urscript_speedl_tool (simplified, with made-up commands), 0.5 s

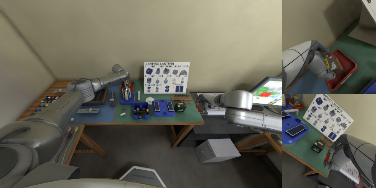R 374 500 356, 0 100 0, -7 0 100, 22, tips 14 24 134, 16 76 136, 7 49 68, -12 47 60. L -143 612 757, 0 100 -1, -24 -1 -97, 66, tips 12 -9 134, 26 -91 135, 7 -91 136, -11 -47 60. Base. Head 8 46. Camera 683, 0 72 69, 100 0 0

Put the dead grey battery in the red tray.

right: speedl(in_tool([0.000, 0.000, 0.000, 0.00, 0.00, 0.00]), a=5)
right: rq_move(236)
right: set_thumb([0.000, 0.001, -0.002])
right: set_index([0.000, 0.000, 0.000])
right: set_middle([0.000, 0.000, 0.000])
right: set_ring([0.000, 0.000, 0.000])
left: speedl(in_tool([0.000, 0.000, 0.000, 0.00, 0.00, 0.00]), a=5)
left: rq_move(67)
left: set_thumb([-0.002, 0.017, 0.000])
left: set_index([0.000, -0.015, 0.000])
left: set_middle([0.000, -0.015, 0.000])
left: set_ring([0.000, 0.002, 0.004])
set_base([0.000, 0.000, 0.000])
set_head([0.00, 0.00])
